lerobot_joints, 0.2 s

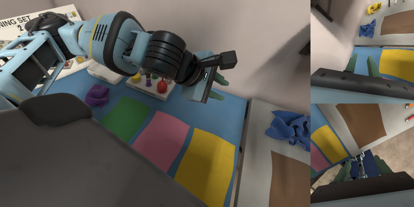R joints 131 64 -73 142 114 -102 89, 314 -250 232, 2 0 -100, -15 -99 0, 70. L joints 116 45 -83 130 51 -56 5, 505 50 211, 58 -56 -59, -78 -19 -59, 31. Torso joints 369. Base. Head 36 52. Camera 189 44 483, 50 36 -79, 59 -81 0
{"right_j1.pos": 131.2, "right_j2.pos": 64.2, "right_j3.pos": -73.1, "right_j4.pos": 141.6, "right_j5.pos": 114.0, "right_j6.pos": -102.3, "right_j7.pos": 89.1, "right_grip.pos": 64, "left_j1.pos": 115.9, "left_j2.pos": 45.5, "left_j3.pos": -82.8, "left_j4.pos": 130.2, "left_j5.pos": 51.1, "left_j6.pos": -56.1, "left_j7.pos": 4.6, "left_grip.pos": 28, "t1.pos": 368.5, "forward.pos": 0.0, "left.pos": 0.0, "turn_left.pos": 0.0, "pan.pos": 36.0, "tilt.pos": 52.0}

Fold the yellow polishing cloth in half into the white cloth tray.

{"right_j1.pos": 131.1, "right_j2.pos": 64.3, "right_j3.pos": -73.1, "right_j4.pos": 141.6, "right_j5.pos": 113.9, "right_j6.pos": -102.2, "right_j7.pos": 89.1, "right_grip.pos": 64, "left_j1.pos": 115.1, "left_j2.pos": 43.2, "left_j3.pos": -82.2, "left_j4.pos": 130.6, "left_j5.pos": 57.1, "left_j6.pos": -62.5, "left_j7.pos": 7.5, "left_grip.pos": 28, "t1.pos": 369.3, "forward.pos": 0.0, "left.pos": 0.0, "turn_left.pos": 0.0, "pan.pos": 35.9, "tilt.pos": 52.0}
